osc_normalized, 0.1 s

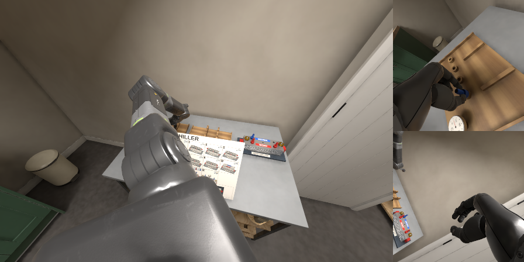R 480 -29 582, 39 55 -74, -9 82 56, 14, tips 15 32 124, 24 61 126, 6 62 125, -10 40 66, -21 39 60. L 120 761 50, 0 0 -100, 77 -64 0, 2, tips 15 -34 125, 16 -59 126, 6 -43 74, -10 -40 66, -22 -39 60. Base. Head 67 44. Camera 24 78 700, 27 66 -70, 92 -39 0

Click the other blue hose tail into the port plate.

[0.000, 0.000, 0.000, 0.000, 0.000, 0.000, 0.71, 0.000, 0.000, 0.000, 0.000, 0.000, 0.000, 0.000, 0.000, 0.000, 0.000, 0.000, 0.000, 0.000, 0.000, 0.000, 0.000, 0.000, 0.000, 0.000, 0.000, 0.000, 1.00, 0.005, -0.032, -0.013, 0.004, 0.029, -0.010, 0.001, 0.005, -0.015, 0.000, 0.000, -0.006, 0.000, 0.000, -0.006, 0.000, 0.000, 0.000, 0.000, 0.000]
